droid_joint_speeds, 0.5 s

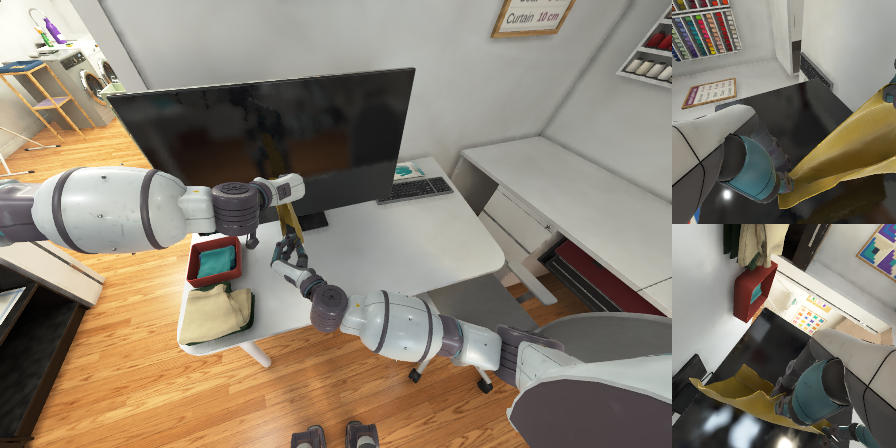R joints 29 31 -70 121 -44 -45 -14, 540 86 511, 99 -10 -7, 10 99 -1, 0, tips 20 50 153, 32 64 155, 4 58 154. L joints 94 53 -107 130 1 -55 18, 650 106 662, 87 28 -41, -30 95 0, 0, tips 21 -49 154, 29 -63 155, 8 -61 155. Torso joints 570. Base. Head -5 48. Camera 103 -7 1073, 67 -6 -74, -9 -100 0

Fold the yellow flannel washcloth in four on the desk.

[0.20, 0.16, -0.09, 0.22, 0.68, -0.06, -0.11, 1.00, 0.000, 0.000, 0.000, 0.000, 0.000, 0.000, 0.000, 0.000, 0.000, 0.18, 0.04, -0.09, -0.10, 0.54, 0.38, -0.10, 1.00, 0.000, 0.000, 0.000, 0.000, 0.000, 0.000, 0.000, 0.000, 0.000, 0.000, 0.000, 0.000, 0.000, 0.00, 0.00]
